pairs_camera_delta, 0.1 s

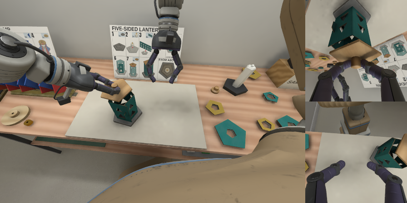R 36 -82 403, -7 90 42, -100 -8 2, 48, tips 0 -32 146, 0 32 146. L -134 -53 384, 45 8 89, -70 -58 41, 15, tips 0 16 146, 0 -16 146. Base. Head -20 54. Camera 482, 0 -59 -81

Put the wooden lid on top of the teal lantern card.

R: position x=+0 y=+0 z=+0 grip=+1 thumb thumb_x=+0 thumb_y=+1 thumb_z=+0 index index_x=+0 index_y=-1 index_z=+0 | L: position x=+11 y=+4 z=+3 rotation rx=-0.1 ry=+0.4 rz=-0.3 grip=-15 thumb thumb_x=+0 thumb_y=-15 thumb_z=-6 index index_x=+0 index_y=+22 index_z=-10 | base forward=+0 left=+0 turn_left=+0.0
